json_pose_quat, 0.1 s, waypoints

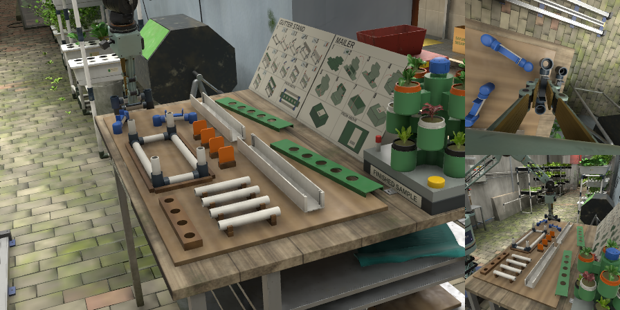R 751 590 85, -1 15 -99, -8 98 15, 20. Base. Camera 476 -1287 628, 29 87 -39, 93 -35 -7
{"arm": {"position": [0.751, 0.590, 0.085], "rotation": [0.000, 0.040, -0.996, -0.077], "gripper": 0.020}, "base": [0.000, 0.000, 0.000]}

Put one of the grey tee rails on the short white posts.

{"arm": {"position": [0.751, 0.548, 0.119], "rotation": [0.004, 0.036, -0.996, -0.076], "gripper": 0.000}}
